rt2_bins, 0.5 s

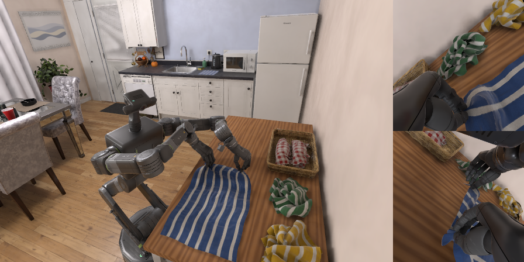R 406 165 953, 0 0 -100, 97 25 0, 1, tips 15 52 121, 21 66 125, 4 70 125, -13 64 122, -28 67 109. L 601 216 953, 2 1 -100, -97 -25 -2, 0, tips 15 -32 124, 20 -45 124, 4 -45 124, -13 -47 122, -28 -49 109. Base. Camera 979 -604 1674, -55 68 -48, 79 60 -6

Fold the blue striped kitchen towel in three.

0 131 119 136 128 128 128 255 128 128 128 128 128 128 128 128 128 128 128 128 128 128 128 131 119 136 128 128 128 255 128 128 128 128 128 128 128 128 128 128 128 128 128 128 128 128 128 128
